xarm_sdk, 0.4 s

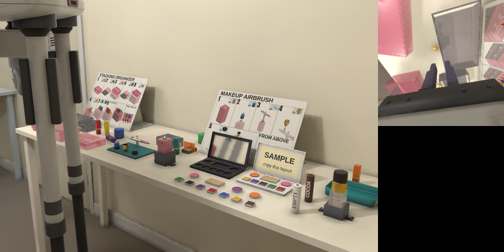R 917 29 897, -1 -3 -100, 72 -70 1, 20. Base. Camera -1147 -452 1364, 96 -8 -27, -8 -100 1
arm.set_servo_cartesian([916.8, 28.6, 897.1, 179.5, 1.6, 45.7])
arm.set_gripper_position(156)
base.move(0.0, 0.0, 0.0)

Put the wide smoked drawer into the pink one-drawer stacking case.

arm.set_servo_cartesian([923.8, 29.0, 875.6, 179.7, 0.7, 45.7])
base.move(0.0, -0.2, 0.0)
